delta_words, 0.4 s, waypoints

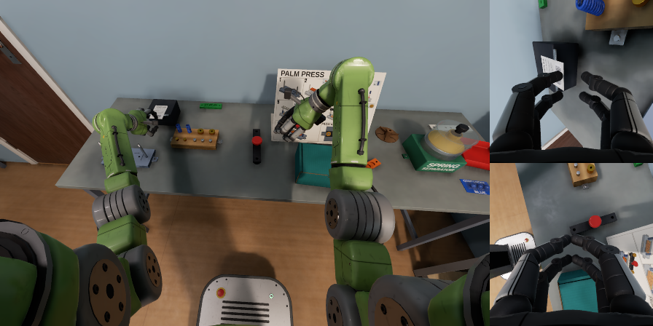R 123 472 462, -47 87 16, 31 0 95, 0, tips 18 -7 146, 18 6 146, -18 7 146, -18 -6 146. L -407 598 645, 5 67 74, -4 74 -67, 27, tips 19 22 147, 18 -21 147, -18 -21 147, -18 21 147. Base. Head 3 54. Camera 687, 0 81 58, 100 0 0

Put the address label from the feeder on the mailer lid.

R down 1 tipaway 0 open 1t500502499i500497499m500497499r500503499 L right 2 down 11 away 36 tipaway 5 tipright 1 close 16t500493500i500509500m500508500r500493500 B500501500 E499500
